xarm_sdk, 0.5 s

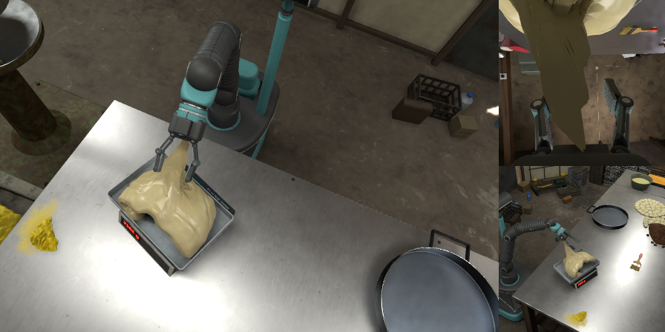R 684 122 308, 84 7 -53, -8 100 0, 62. Camera 952 331 1014, -45 -7 -89, -38 92 12
arm.set_servo_cartesian([684.2, 122.4, 308.4, 179.5, 58.0, -175.6])
arm.set_gripper_position(552)

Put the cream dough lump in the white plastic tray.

arm.set_servo_cartesian([675.9, 121.4, 337.7, 179.5, 58.0, -175.6])
arm.set_gripper_position(850)
